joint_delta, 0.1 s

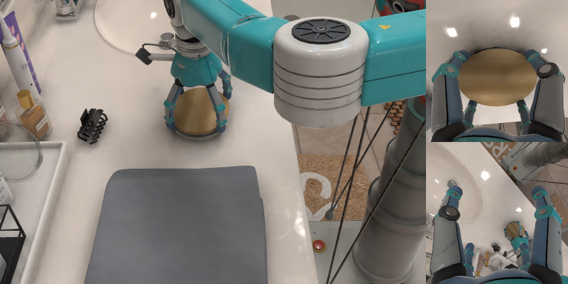R joints 146 48 -122 98 -34 73 141, 402 -125 277, 0 0 -100, 0 100 0, 126, tips 0 -73 123, 72 0 123, 0 72 123, -72 0 123. L joints 86 39 -81 88 -88 80 13, 490 117 27, 0 -1 -100, 60 -80 1, 109, tips 0 62 124, 61 0 125, 0 -60 125, -61 0 125. Torso joints 462. Camera 444 783 595, 3 -71 -70, -100 0 -4

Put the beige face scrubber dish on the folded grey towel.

L511508507506510511500485t500493501i488500502m500511502r512500502
